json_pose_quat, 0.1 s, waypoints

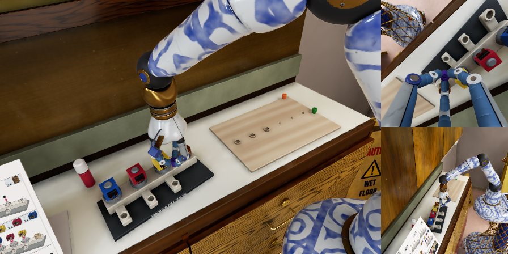R 527 76 125, 0 0 -100, 100 -6 0, 12, tips 0 -14 146, 13 7 147, -12 7 146. Base. Camera 198 358 562, 53 -58 -62, -78 -61 -9
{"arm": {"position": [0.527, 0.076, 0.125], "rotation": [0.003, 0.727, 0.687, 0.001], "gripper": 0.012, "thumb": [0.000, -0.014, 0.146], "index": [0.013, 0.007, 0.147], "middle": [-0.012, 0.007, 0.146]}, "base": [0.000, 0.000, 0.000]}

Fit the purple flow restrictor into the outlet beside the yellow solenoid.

{"arm": {"position": [0.531, 0.087, 0.096], "rotation": [0.003, 0.742, 0.670, 0.003], "gripper": 0.000, "thumb": [0.000, -0.004, 0.142], "index": [-0.001, -0.002, 0.138], "middle": [0.001, 0.002, 0.140]}}
